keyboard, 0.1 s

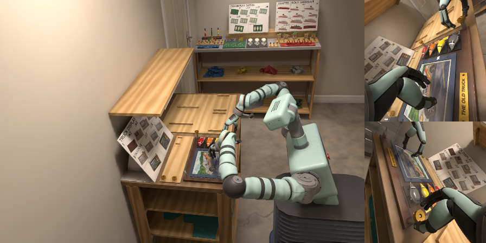R 183 1018 1472, -1 100 0, -95 0 -31, 33, tips 9 14 104, 20 59 105, 5 60 105. L 79 1018 1250, 0 100 0, 62 0 -79, 30, tips 12 -18 104, 20 -60 105, 5 -61 105. Base. Camera 1085, -5 53 85, 100 10 0

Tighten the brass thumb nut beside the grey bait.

R> d2 x4 thumb 1 1 0 L> z3
